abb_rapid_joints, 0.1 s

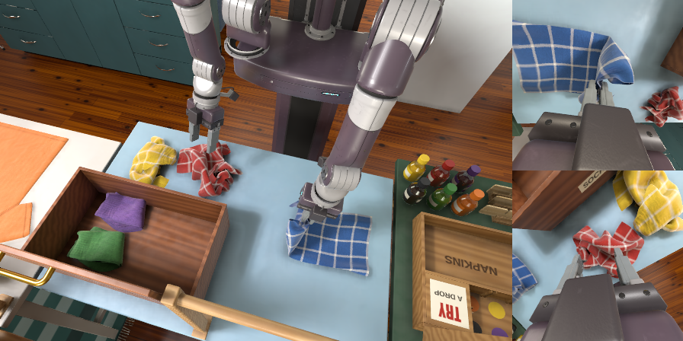R joints 13 16 37 136 0 -29 13, 317 -247 957, 33 -7 -94, -42 -91 -8, 60. L joints -10 40 24 96 24 19 -12, 442 88 914, 1 -14 -99, 0 -99 14, 10. Torso joints 796. Base. Camera 810 39 1657, -53 -14 -84, -27 96 1
T_ROB_R: MoveAbsJ [12.6,16.3,36.6,135.8,0.0,-28.8,12.8], vmax, fine, tool0;
T_ROB_R: g_MoveTo 60.0;
T_ROB_L: MoveAbsJ [-10.4,40.1,24.1,96.0,24.1,19.4,-12.3], vmax, fine, tool0;
T_ROB_L: g_MoveTo 9.8;
Set_torso [796.1];
Set_base [0.0,0.0,0.0];

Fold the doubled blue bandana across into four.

T_ROB_R: MoveAbsJ [12.6,16.3,36.6,135.8,0.1,-28.8,12.7], vmax, fine, tool0;
T_ROB_L: MoveAbsJ [-5.2,38.1,27.6,95.1,32.1,20.5,-24.9], vmax, fine, tool0;
T_ROB_L: g_MoveTo 5.4;
Set_base [0.0,0.1,0.0];
